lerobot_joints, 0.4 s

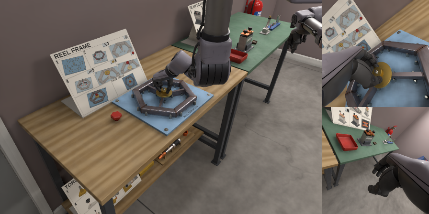R joints 14 6 78 -2 -56 14, 563 -343 1047, 0 0 -100, 98 -22 0, 36, tips 15 21 124, 23 73 125, 5 73 126, -11 40 66, -27 38 59. L joints -6 -2 71 -41 -44 72, 404 321 913, 2 -2 -100, -68 -74 0, 24, tips 16 -26 124, 22 -66 125, 5 -64 125, -12 -43 56, -28 -40 51. Torso joints 755. Base. Camera -539 378 1546, 79 -4 -62, -4 -100 1
{"right_j1.pos": 13.8, "right_j2.pos": 6.4, "right_j3.pos": 78.1, "right_j4.pos": -2.3, "right_j5.pos": -55.9, "right_j6.pos": 13.8, "right_grip.pos": 38, "right_thumb_x.pos": 14.9, "right_thumb_y.pos": 21.4, "right_thumb_z.pos": 124.2, "right_index_x.pos": 22.8, "right_index_y.pos": 72.8, "right_index_z.pos": 125.3, "right_middle_x.pos": 5.0, "right_middle_y.pos": 72.7, "right_middle_z.pos": 125.6, "right_ring_x.pos": -11.3, "right_ring_y.pos": 40.0, "right_ring_z.pos": 65.9, "right_little_x.pos": -27.1, "right_little_y.pos": 37.8, "right_little_z.pos": 59.2, "left_j1.pos": -6.0, "left_j2.pos": -1.7, "left_j3.pos": 70.5, "left_j4.pos": -40.6, "left_j5.pos": -43.6, "left_j6.pos": 72.4, "left_grip.pos": 25, "left_thumb_x.pos": 15.8, "left_thumb_y.pos": -26.1, "left_thumb_z.pos": 124.1, "left_index_x.pos": 22.2, "left_index_y.pos": -66.2, "left_index_z.pos": 125.2, "left_middle_x.pos": 5.0, "left_middle_y.pos": -63.7, "left_middle_z.pos": 124.9, "left_ring_x.pos": -11.8, "left_ring_y.pos": -43.3, "left_ring_z.pos": 56.0, "left_little_x.pos": -27.7, "left_little_y.pos": -39.9, "left_little_z.pos": 51.3, "t1.pos": 754.6, "forward.pos": 0.0, "left.pos": 0.0, "turn_left.pos": 0.0}

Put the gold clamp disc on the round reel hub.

{"right_j1.pos": 13.8, "right_j2.pos": 6.4, "right_j3.pos": 78.1, "right_j4.pos": -2.3, "right_j5.pos": -55.9, "right_j6.pos": 13.8, "right_grip.pos": 38, "right_thumb_x.pos": 14.9, "right_thumb_y.pos": 21.3, "right_thumb_z.pos": 124.2, "right_index_x.pos": 22.3, "right_index_y.pos": 72.3, "right_index_z.pos": 125.3, "right_middle_x.pos": 5.0, "right_middle_y.pos": 72.3, "right_middle_z.pos": 125.5, "right_ring_x.pos": -11.5, "right_ring_y.pos": 39.9, "right_ring_z.pos": 66.0, "right_little_x.pos": -27.2, "right_little_y.pos": 37.8, "right_little_z.pos": 59.3, "left_j1.pos": -6.0, "left_j2.pos": -1.6, "left_j3.pos": 70.3, "left_j4.pos": -40.6, "left_j5.pos": -43.4, "left_j6.pos": 72.5, "left_grip.pos": 34, "left_thumb_x.pos": 15.8, "left_thumb_y.pos": -21.1, "left_thumb_z.pos": 124.0, "left_index_x.pos": 22.8, "left_index_y.pos": -72.3, "left_index_z.pos": 125.4, "left_middle_x.pos": 5.0, "left_middle_y.pos": -70.3, "left_middle_z.pos": 124.8, "left_ring_x.pos": -11.8, "left_ring_y.pos": -42.8, "left_ring_z.pos": 57.5, "left_little_x.pos": -27.6, "left_little_y.pos": -39.5, "left_little_z.pos": 52.3, "t1.pos": 754.5, "forward.pos": 0.1, "left.pos": 0.0, "turn_left.pos": 0.0}
